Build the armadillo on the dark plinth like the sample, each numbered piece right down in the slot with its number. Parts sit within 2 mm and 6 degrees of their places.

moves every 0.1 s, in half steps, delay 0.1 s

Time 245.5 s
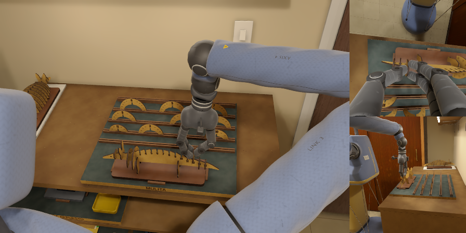C540 R508696433487599492401488511000t500490676i515510678m485509678e600589370

hold
hold
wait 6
R497498499
R497500499
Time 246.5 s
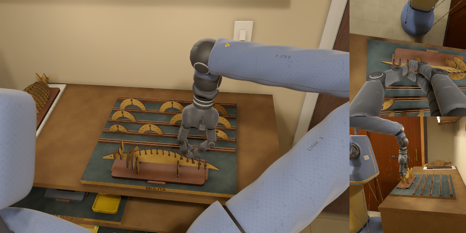C540 R508696433485598489401486510000t500490676i515510678m485509678e600590370

R497504499497500499500
R497506499
R497508499
R498508496e505506497
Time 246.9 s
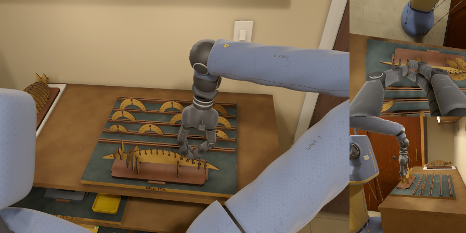C540 R508698433485598487401487510000t500490676i515510678m485509678e600591371

R498508496e505506497
R497508499e503506501
R497506499e504508500
R497502499e505506497
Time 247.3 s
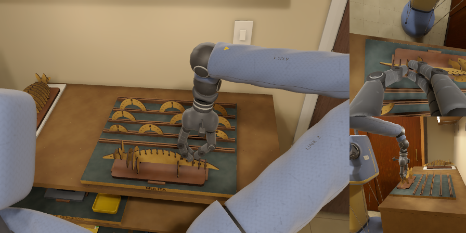C540 R508700433485598487401487510000t500490676i515510678m485509678e600591372

Re505506497
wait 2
R497496499t500509496i500491496m500492497
Rt500503499i500497499m500498499
Rt500499500i500501500m500501500
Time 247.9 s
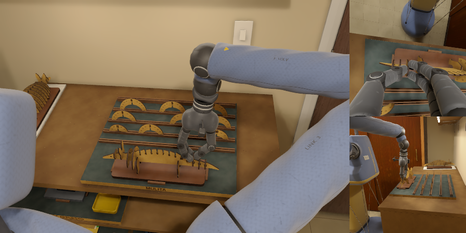C540 R508700433485598487401487510000t500489676i515510678m485510678e600592372

R496496497t500498500i500502500m500502500
R496490497t500497500i500503500m500503500
R497482499t500497500i500504500m500504500
R499472498i500503500
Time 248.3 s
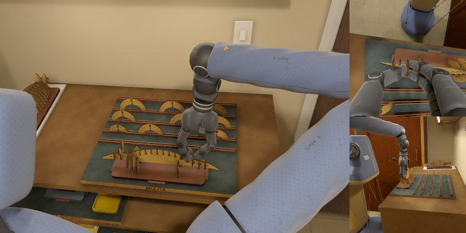C540 R508699433485598487401487510004t500486676i515513678m485513678e600591372

R498468496t500498500
R496472497t500498500m500502500e503486487
R497480499m500501500
R497488499500500500500
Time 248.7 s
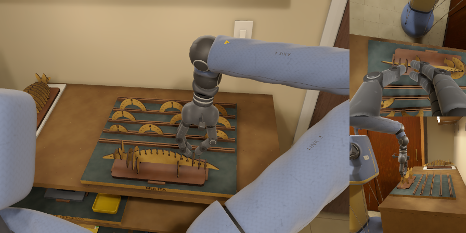C540 R508694433485598488401486510010t500483676i515516678m485516678e599589370

hold
hold
R488496499501504497500t500496500i500504500m500504500
R475496504504508496500t500487500i500513500m500513500
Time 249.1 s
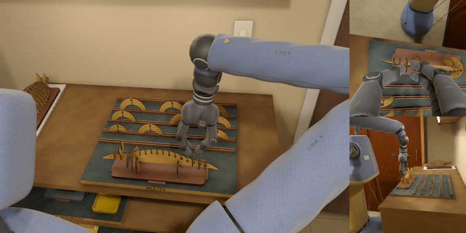C540 R508693433485598488402486511010t500483676i515516678m485516678e599588370

R457494508508514489500t500480500i500520500m500520500
R444494513511520486500t500475500i500525500m500525500
R439494513512520487500t500474500i500527500m500527500
R447496511511518490500t500477500i500524500m500524500e458476537
